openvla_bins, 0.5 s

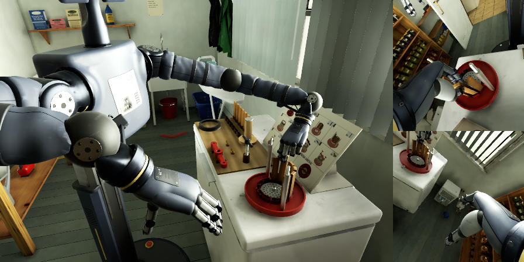R -28 165 425, 4 89 46, 99 -11 12, 96, tips 15 -12 123, 21 106 124, 4 106 125, -13 107 122, -28 104 102. L 328 98 882, -2 90 44, 68 -31 67, 5, tips 14 -37 124, 24 -56 125, 6 -57 125, -10 -43 56, -22 -42 51. Base. Camera 667, -5 -89 -46

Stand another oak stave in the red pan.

128 128 128 128 128 128 255 128 128 128 128 128 128 128 128 128 128 128 128 128 128 128 128 129 128 128 128 128 0 128 128 128 128 128 128 128 128 128 128 128 128 128 128 128 128 128 128
